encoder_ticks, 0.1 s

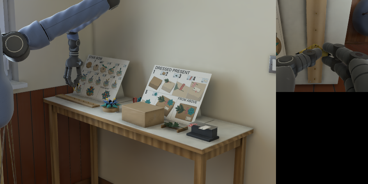R joints -20 118 7 123 -62 17 11, 544 -536 119, -3 5 -100, -54 84 6, 0, tips 0 -11 177, 15 10 178, -15 10 178. Torso joints 610. Base. Camera -2056 -443 645, 96 -19 -22, -19 -98 1
1823,3396,2125,3447,1346,2243,2171,0,0,-11,177,15,10,178,-15,10,178,610,0,0,2048

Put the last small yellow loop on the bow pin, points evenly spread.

1906,3379,2070,3459,1308,2256,2113,0,0,-9,177,15,9,178,-15,10,177,610,0,0,2048
